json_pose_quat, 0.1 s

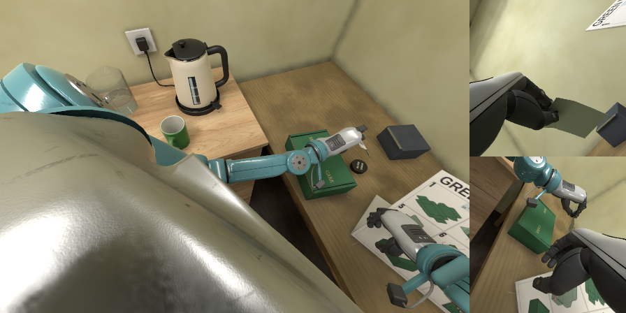R 370 -149 176, 12 -10 -99, 74 67 2, 30, tips 15 24 125, 21 69 125, 4 70 125. L 579 22 201, 86 -20 -47, -40 29 -87, 0, tips 16 -40 124, 22 -51 126, 5 -52 125. Base. Head 45 60. Camera 83 47 657, 36 36 -86, 71 -71 0
{"right": {"position": [0.370, -0.149, 0.176], "rotation": [0.075, 0.407, 0.910, -0.020], "gripper": 0.030, "thumb": [0.015, 0.024, 0.125], "index": [0.021, 0.069, 0.125], "middle": [0.004, 0.070, 0.125]}, "left": {"position": [0.579, 0.022, 0.201], "rotation": [0.360, -0.465, 0.719, -0.371], "gripper": 0.000, "thumb": [0.016, -0.040, 0.124], "index": [0.022, -0.051, 0.126], "middle": [0.005, -0.052, 0.125]}, "base": [0.000, 0.000, 0.000], "head": [0.783, 1.041]}

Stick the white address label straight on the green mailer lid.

{"right": {"index": [0.021, 0.069, 0.126]}, "left": {"position": [0.541, 0.038, 0.192], "rotation": [0.369, -0.465, 0.706, -0.386], "thumb": [0.019, -0.053, 0.120], "index": [0.020, -0.040, 0.121], "middle": [0.005, -0.047, 0.122]}}
